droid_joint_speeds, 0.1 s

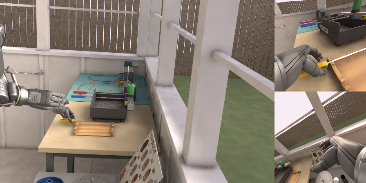R joints -25 64 23 122 103 -30 41, 462 -284 397, 24 91 -34, 97 -26 0, 64, tips 13 1 105, 18 78 106, 3 78 105, -10 78 102, -23 79 90. L joints -12 20 -3 92 -28 -60 123, 428 401 28, 54 1 -84, 1 -100 0, 31, tips 12 -18 104, 20 -61 105, 5 -62 105, -8 -34 56, -18 -33 50. Torso joints 930. Base. Camera 695 -1350 753, 6 96 -29, 100 -4 7

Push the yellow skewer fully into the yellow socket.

[0.00, 0.00, 0.00, 0.00, 0.00, 0.00, 0.00, 0.20, 0.000, 0.000, 0.000, 0.000, 0.000, 0.000, 0.000, 0.000, 0.000, 0.000, 0.000, 0.000, 0.000, 0.000, 0.000, 0.00, 0.00, 0.00, 0.00, 0.00, 0.00, 0.00, 0.61, 0.000, 0.000, 0.000, 0.000, 0.000, 0.000, 0.000, 0.000, 0.000, 0.000, 0.000, 0.000, 0.000, 0.000, 0.000, 0.000, 0.000, 0.000, 0.00]
